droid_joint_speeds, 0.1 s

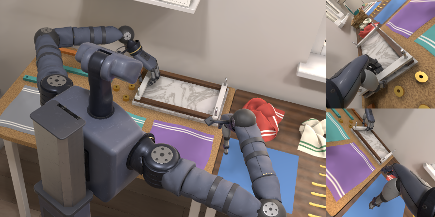R joints 94 83 -79 133 -86 64 -170, 405 -245 932, 0 0 -100, 74 67 0, 96, tips 15 -12 123, 21 106 124, 4 106 125, -13 107 122, -28 104 102. L joints 84 59 -89 94 111 -57 -43, 544 230 826, 1 0 -100, -33 94 0, 29, tips 15 -24 124, 20 -69 125, 4 -68 125, -13 -69 121, -28 -70 110. Torso joints 562. Base. Camera -675 -733 2144, 59 42 -69, 63 -77 8

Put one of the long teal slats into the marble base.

[0.00, 0.01, 0.00, 0.00, 0.00, 0.00, -0.01, 0.00, 0.000, 0.000, 0.000, 0.000, 0.000, 0.000, 0.000, 0.000, 0.000, 0.000, 0.000, 0.000, 0.000, 0.000, 0.000, 0.05, 0.01, 0.03, 0.02, 0.01, -0.06, 0.04, 0.70, -0.001, -0.012, 0.000, 0.000, 0.000, 0.000, 0.000, 0.000, 0.000, 0.000, 0.000, 0.000, 0.000, 0.000, 0.000, 0.001, 0.000, 0.000, 0.00]
